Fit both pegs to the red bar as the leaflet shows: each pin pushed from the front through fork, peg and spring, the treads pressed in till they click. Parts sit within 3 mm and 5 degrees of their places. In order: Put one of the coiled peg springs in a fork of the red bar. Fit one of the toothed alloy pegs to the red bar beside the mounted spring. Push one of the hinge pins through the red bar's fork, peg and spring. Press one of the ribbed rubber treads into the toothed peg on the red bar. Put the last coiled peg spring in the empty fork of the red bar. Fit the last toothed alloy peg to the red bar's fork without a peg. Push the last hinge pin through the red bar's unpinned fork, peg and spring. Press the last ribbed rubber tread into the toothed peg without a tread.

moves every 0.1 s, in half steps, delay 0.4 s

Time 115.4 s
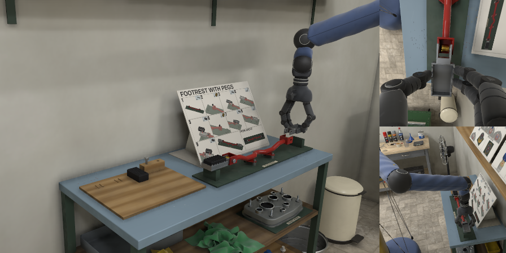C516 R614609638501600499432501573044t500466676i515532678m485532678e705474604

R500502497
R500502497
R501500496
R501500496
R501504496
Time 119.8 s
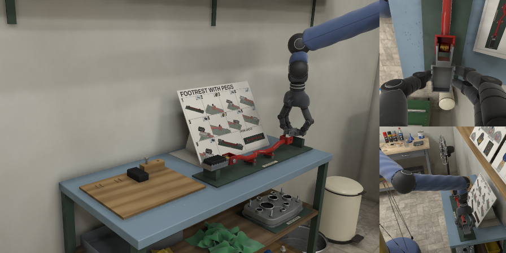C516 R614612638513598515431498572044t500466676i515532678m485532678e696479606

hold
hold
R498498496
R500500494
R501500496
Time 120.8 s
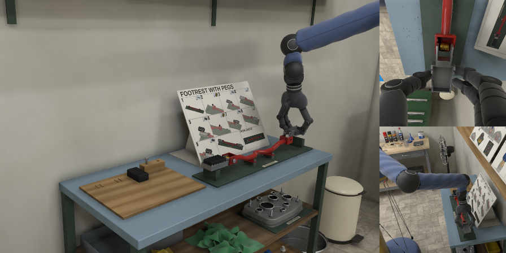C516 R614612638518597519431499572044t500466676i515532678m485532678e694480606

R501504499
R501504499
R500504497
R500504497
R501506496
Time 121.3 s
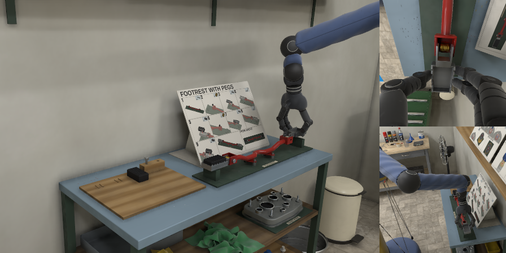C516 R614614638518597519431499572044t500466676i515532678m485532678e693481606

R501506496
R500506497
R501504499
R503502497
hold
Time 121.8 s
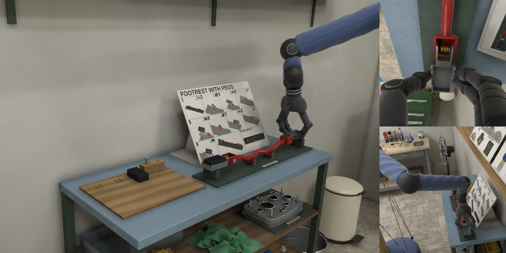C516 R614616638518597519431499572044t500466676i515532678m485532678e693482606

hold
hold
hold
hold
hold
hold
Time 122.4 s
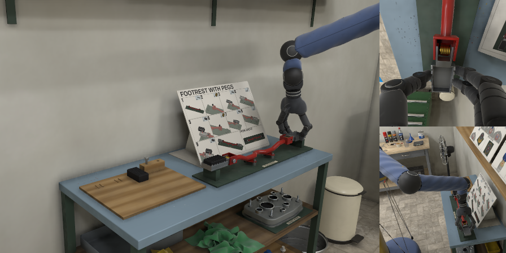C516 R614618638518597519431499572044t500466676i515532678m485532678e692483606

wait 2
Rt500509498i500493499m500493499
Rt500502500i500499500m500499500
Rt500499500i500501500m500501500
Rt500497500i500502500m500502500
R500498497t500496500i500503500m500503500
Ri500503500m500503500
Ri500503500m500503500
Rt500499500
Rt500499500i500502500m500502500
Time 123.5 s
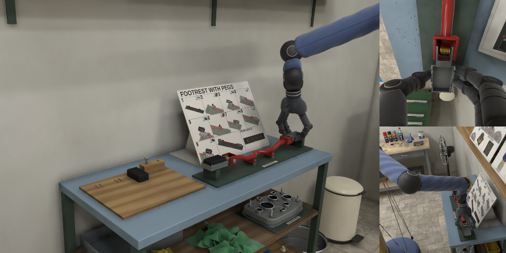C516 R614618638518597519431499572050t500463676i515535678m485535678e692483606

hold
R501490496
R500472494
R497452489503500503500
R490436472510498507500
R480434454519494515500
R466444442530492527500
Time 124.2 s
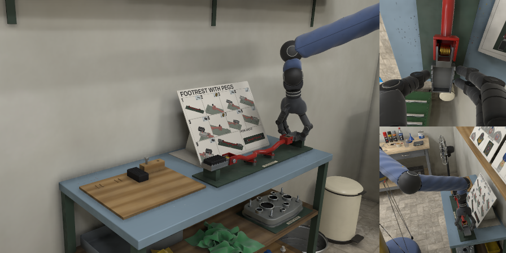C516 R614616637518597519431499572056t500461676i515538678m485538678e693482606

R453460438537492537500
R446474440537490539500
R441484446536490538500
R440492450527492533500
R436496452520492529500
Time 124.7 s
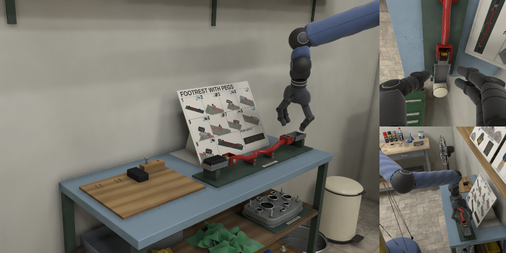C516 R607601628501593537430475567056t500460676i515539678m485539678e706475604

R427496449514490526500e497510500
R411496443505490521500
R395496437496490516500
R387500431494490513500
R387498431492490512500
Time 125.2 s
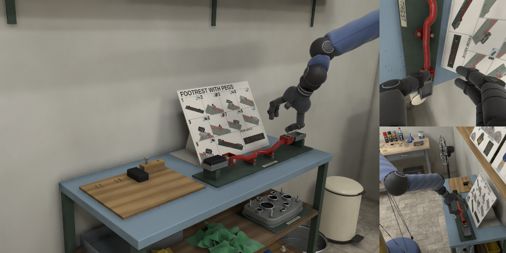C516 R589598615472577558439439551056t500460676i515539678m485539678e708478603

R388498433493490510500e424540509
R389496434493490510500e418534506
R388496433493490510500e418536504
R391496433493490510500e422538499
R391496433492490509500e422538496
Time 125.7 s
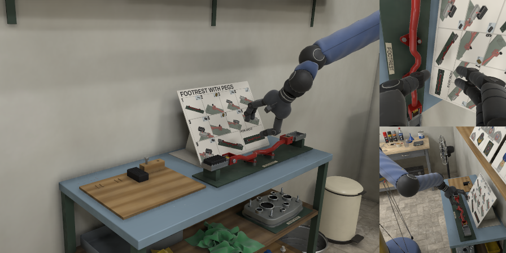C516 R560598597458574552443434548056t500460676i515539678m485539678e688490606

R391496433492490509500e418536492
R389496434492492509500e417536490
R387496434490492508500e413534485
R387498437489492503500e407530483
R387498443487492502500e403524479
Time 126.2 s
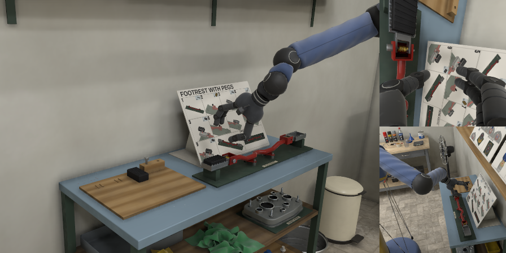C516 R529599579447573543444432547056t500460676i515539678m485539678e663501605

R386498450487492499500
R391500460489494498500
R404504472491496498500
R427508482e434508477
R456514489499498499500e458506483
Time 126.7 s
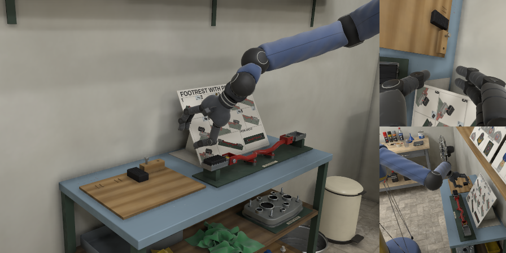C516 R496599562442575531443435550056t500460676i515539678m485539678e635509599

R480514495e481508491
R496508496
hold
hold
hold
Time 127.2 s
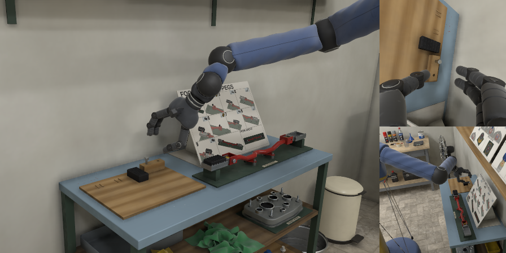C516 R476603557443578525440439552056t500460676i515539678m485539678e620513593

R491502498498500493500t500506500i500493500m500493500
R482508499494500486500t500512500i500488500m500488500
R474508498489500476500t500512500i500488500m500488500
R476508500486500465500t500512500i500488500m500488500
R473508500482500454500t500506498i500494498m500494498
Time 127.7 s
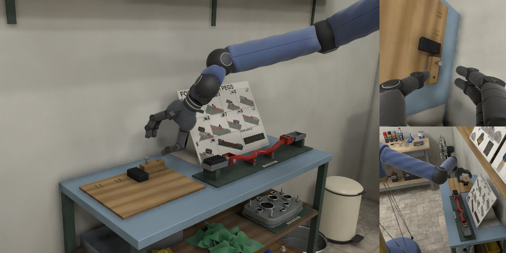C516 R475604557443578525439440552056t500461676i515538678m485538678e618513592

R473508503479500449500t500502500i500497500m500497500e364468435
R476510500481500450500t500505499i500495499m500495499e361458427
R481514497482500454500t500500501i500499501m500499501e362448420
R489522498487502467500t500505499i500496499m500496499e389456428
R492524500493502480500t500499501i500501501m500501501e424472444
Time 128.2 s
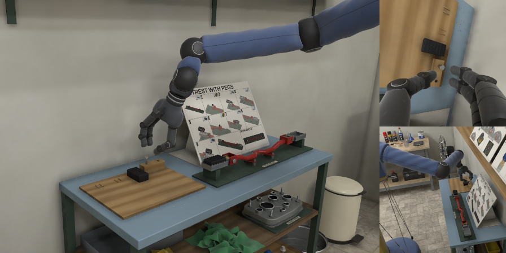C516 R469608557469594513425468558024t500476676i515523677m485522677e593509581

R500526500498500490500m500501500e454492461
R501520499
R503510500
R501502496500500500500
hold
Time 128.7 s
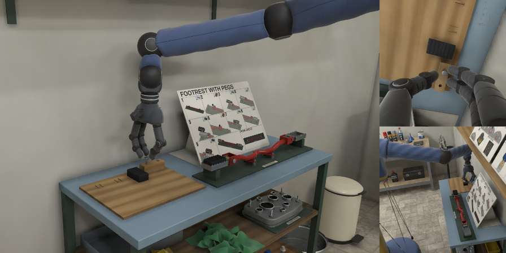C516 R465615557499600500420499560019t500479676i515520678m485520678e570500567

hold
Rt500503500i500496499m500497500
R503496497t500505500i500494499m500496500
R503496497t500505500i500494500m500496500
Rt500505500i500495500m500496500
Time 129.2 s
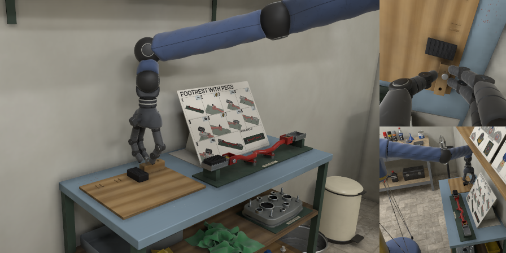C516 R465618557500600500420500560021t500478677i515521678m485521678e569501566

Rt500504500i500496500m500496500
Rm500496500
Rm500499500
Rt500505498i500496499m500497499
Rt500508497i500494498m500495498
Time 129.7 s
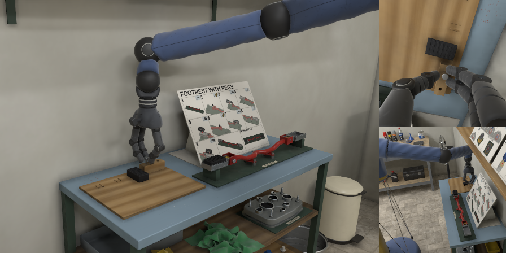C516 R466618557500600500420500560011t500483677i515515678m485517678e569501566

Rt500508497i500494498m500494498
hold
Rt500505498m500496499
R501492496t500503499i500497499m500497499
R503476497i500498499m500498499
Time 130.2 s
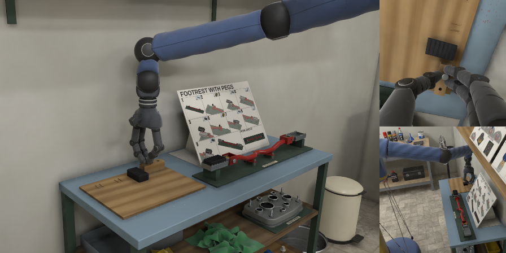C516 R465618557500600500420500560001t500489676i515511677m485513677e569501566

R504456498t500502499e493470507
R511434502494502503500e513452531
R524420506488506508500e545470552
R547434513484508512500e584500568
R563452520479510516500
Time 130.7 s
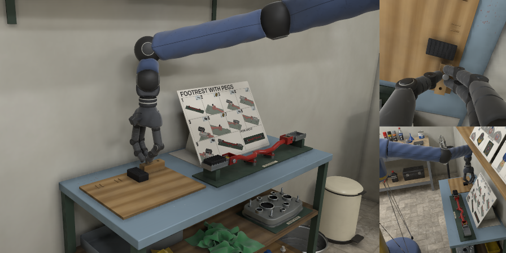C516 R466615557500600500420500560000t500489676i515510677m485513677e570498568

R569462522478512518500e628536571
R573472521477514519500e639560559
R577482522475518521500e651562551
R580486525474520522500
R585490526476522524500
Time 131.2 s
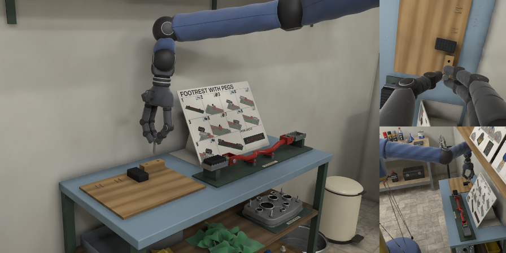C516 R476598561488599488424499566000t500489676i515510677m485513677e595497588

R588494526476524524500
R588496526476526527500
R585498526477530525500
R583500525480530525500
R580500522483530525500
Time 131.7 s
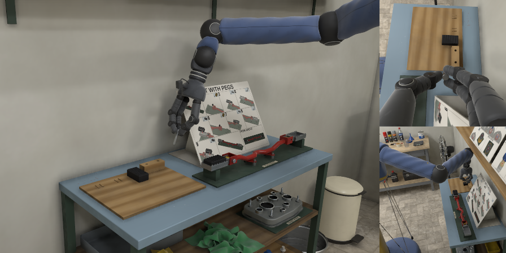C516 R497594567465590472438500578000t500489676i515510677m485513677e639508600

R577500519484532523500i500499500m500498500e644480494
R576500521487532523500e633470491
R576500521490532523500e623466487
R577500519491534524500e611462485
R580500519493536523500e601456484
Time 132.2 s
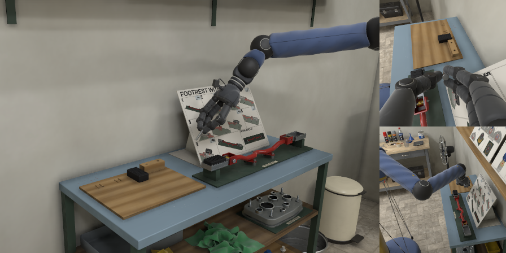C516 R519594574439574471461504592000t500489676i515510677m485513677e681507602

R582500520495538523500e586458483
R584502520497540524500e574460484
R589502522501542525500e560468485
R595502524504544525500
R602502525507546525500
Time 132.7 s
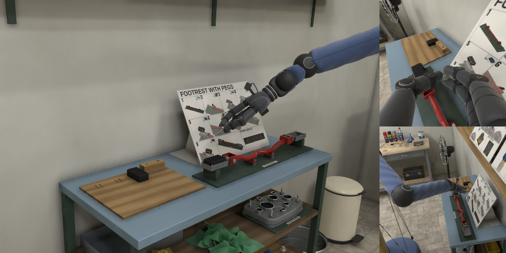C516 R540594580420558488491508599001t500489676i515510678m485513678e710496598

R604502525511546524500
R607502528514546523500
R610504528517546523500
R612512529521544522500
R610522528524540522500
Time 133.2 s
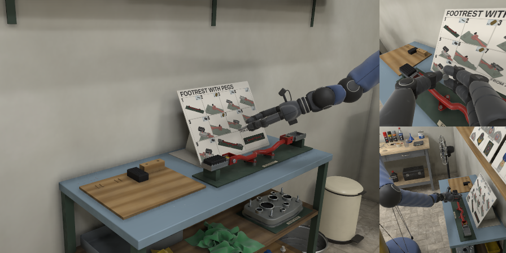C516 R565594588411540522528508596001t500489676i515510678m485513678e722491594

R610536528524538522500
R603546527523534519500e509610446
R583548519519526515500
R563546514513518509500
R556546513510514507500e525566447
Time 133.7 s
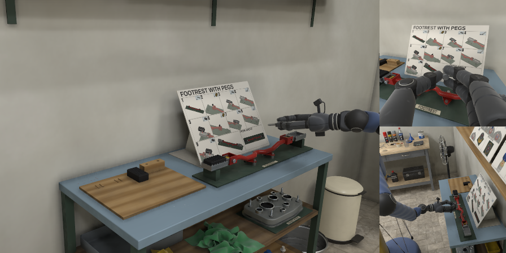C516 R591596596419519555557504582001t500489676i515510678m485513678e727504588

R556552516509510505500e542560433
R557558517e549548431
R538550518e540536444
R515536516e524530459
R502516513e512516478
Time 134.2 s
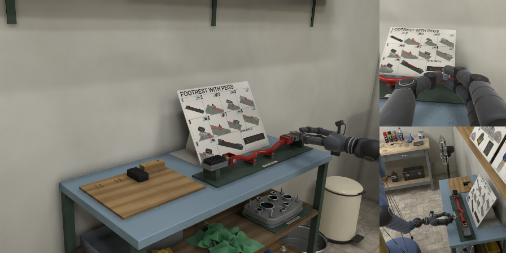C516 R614610603430501572572501570001t500489676i515510678m485513678e734528572

R500504503499502499500
hold
hold
hold
R497496500
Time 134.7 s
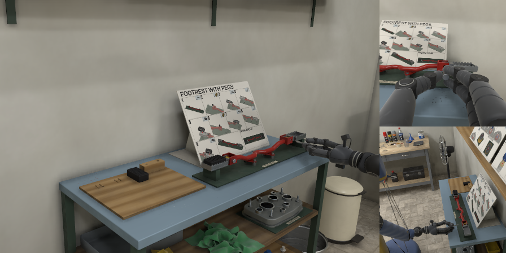C516 R620620608431499573573500569001t500489676i515510678m485513678e740534562

R493496505500502500500e504508490
R492496506500506500500e508514483
R492496503499506499500e506516481
R492494503499506499500e506514481
R492496503499508499500e505518480
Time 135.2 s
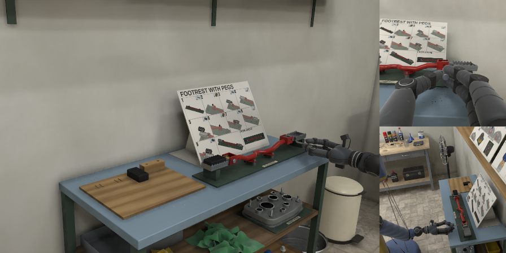C516 R619620609432500574574500568001t500489676i515510678m485513678e741535561

R492496503500508500500e503520479
R492494506500506500500e503516481
R492496506e505512483
R493498505e505510486
R494496503e506508487
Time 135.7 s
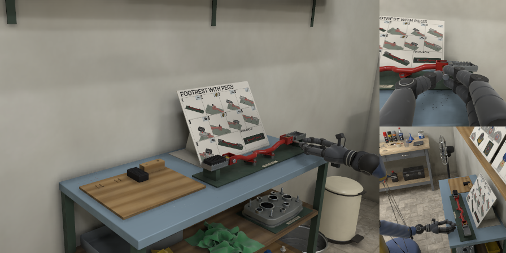C516 R617620611437501578578501563001t500489676i515510678m485513678e742540556

R494496503e508508485
R496496502
R496496502
R497496503
R496498504
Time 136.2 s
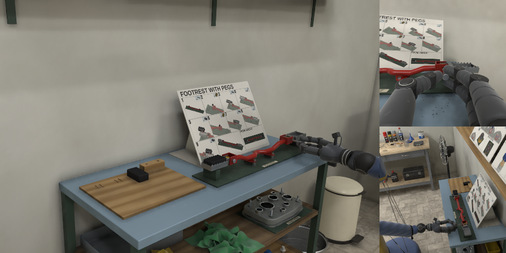C516 R615620613438501579579501562001t500489676i515510678m485513678e744543551

R493498505
R493496505
R495496506
R495496506
R493496505
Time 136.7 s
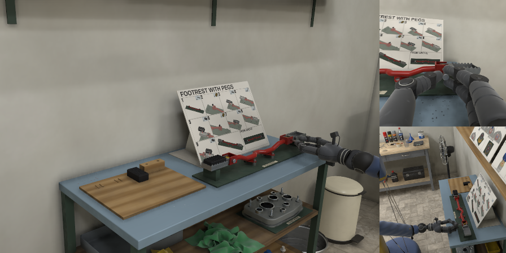C516 R614620614438501579579501562001t500489676i515510678m485513678e744543551

R493496505
R495498506
R495498506
R493496505
R492496506
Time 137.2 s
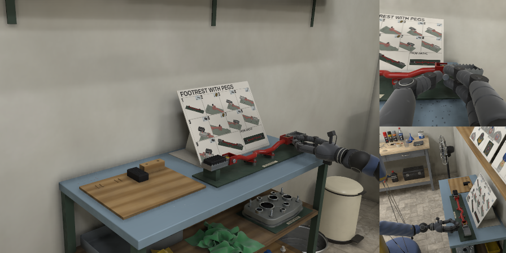C516 R612620616438501579579501562001t500489676i515510678m485513678e742544552

R492496506
R493496505
R494496503
R496496502
R500496497
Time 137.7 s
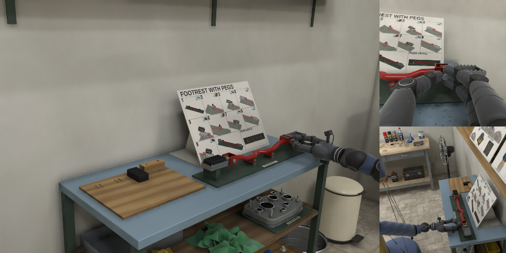C516 R610620618438501579579501562001t500489676i515510678m485513678e741544553

hold
hold
hold
hold
hold
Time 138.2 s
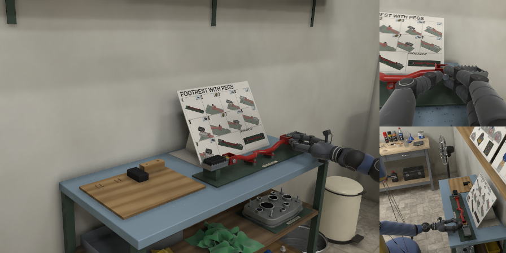C516 R609620619438501579579501562000t500489675i515510678m485513678e741545553

hold
Rt500502500m500498499
R501496499t500501500i500500499m500499499
Rt500496501i500503500m500501500
Rt500493500i500506500m500503500
Rt500493501i500506501m500503500
Rt500494501i500505501m500503500
Rt500495501i500502500
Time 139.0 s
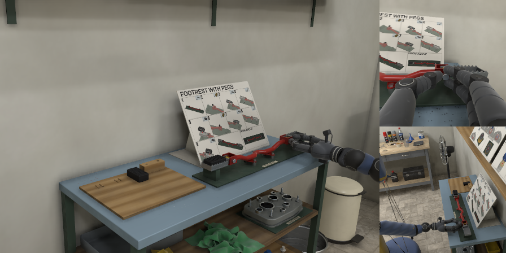C516 R609620619438501579579501562002t500488676i515511677m485514678e741544553

R504498493t500495501
R508498488
R513496482t500500501
R517494478501498499500t500502500
R512488478503492500500
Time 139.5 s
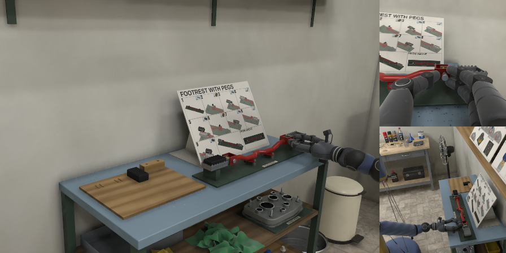C516 R610620619438501579579501562015t500481676i515517678m485517678e741544553

R501480482503486503500
R488480492501488501500
R485488502
R486492509
R490496508
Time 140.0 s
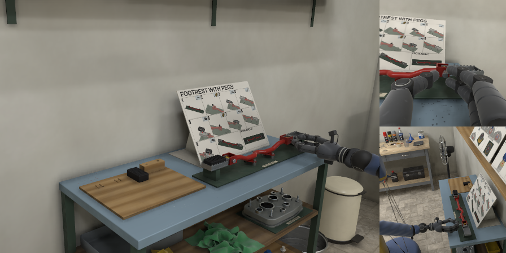C516 R612618614434500575575500566014t500481677i515517678m485517678e744540554

R492496506
R494498503
hold
R497496500
Rm500500501
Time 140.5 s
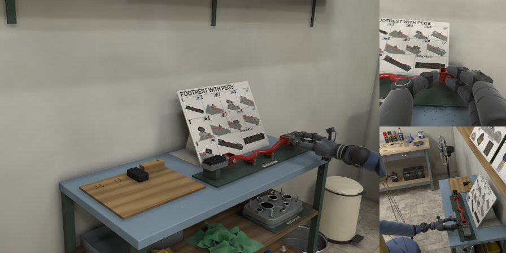C516 R609616616432500574574500568014t500481677i515517678m485517678e743539555

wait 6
Rm500501501
R499496499t500497500i500504500m500505501
R504484490t500488500i500512500m500515501
R509468481t500480500i500520500m500525500e511472515
R499450469501496490500t500484500m500518500
R477438460503494479500m500508499
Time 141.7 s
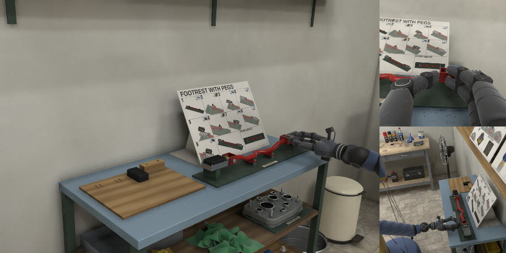C516 R609616616432500574574500568014t500481677i515517678m485517678e743540555

R446440456504490469500
R414446454504486463500
R403460455507482460500
R402474453509478457500e461472548
R403484455512474457500e458474549
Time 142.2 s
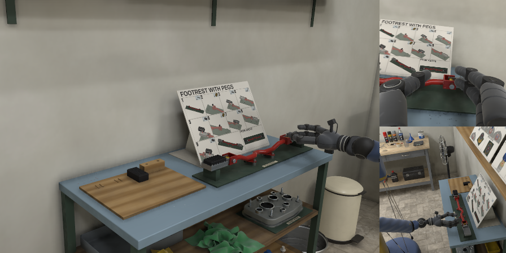C516 R606606609431507572571491570054t500462677i515537678m485538678e745527564

R406490455512472457500e457476544
R410492456514468458500
R412494457515466460500
R415496460518464460500
R415496460519460461500
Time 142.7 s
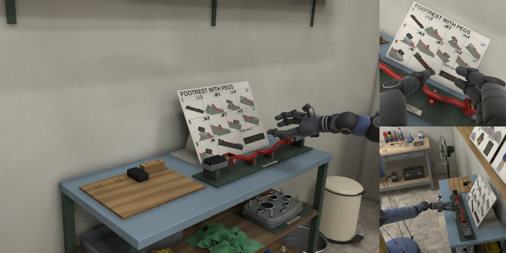C516 R582599597426527562551462577055t500461677i515538678m485538678e737523573

R419496461521458462500
R420496462522458464500
R422496464525458466500
R422496464526456469500
R423496462526456469500e425508526
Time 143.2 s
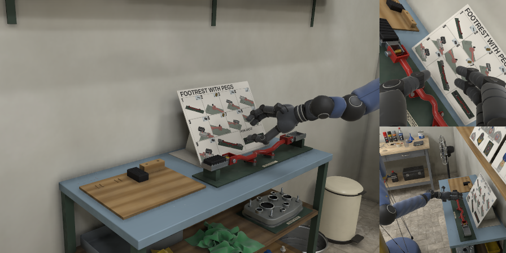C516 R555598585424548544502435576055t500461677i515538678m485538678e721523582

R422496464528456469500
R422498464530456470500
R423496462530456473500
R425496464530456476500
R423496462531456475500
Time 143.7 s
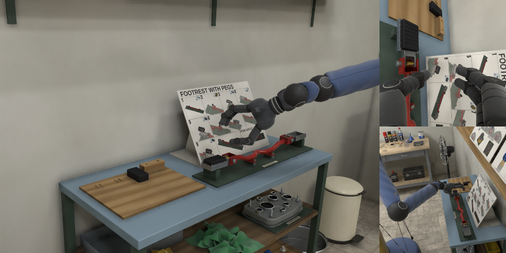C516 R533598574426561529455424547055t500461677i515538678m485538678e701529587

R423496462533456476500
R423496460533456479500e391508503
R422498461535458480500
R422500461535460480500
R419506458535460480500
